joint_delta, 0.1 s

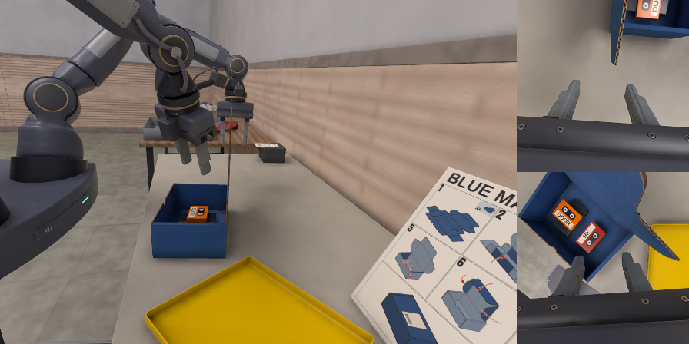R joints -15 26 7 106 -9 41 -20, 450 -33 225, 14 34 -93, 73 -67 -13, 48. L joints 24 35 18 79 -20 67 -91, 526 305 197, 0 -21 -98, -100 0 0, 58. Torso joints 549. Base. Camera 524 -588 397, 9 94 -32, 100 -8 6

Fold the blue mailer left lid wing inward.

R597482566486552527318500 L487523498463496513505500 B500500500
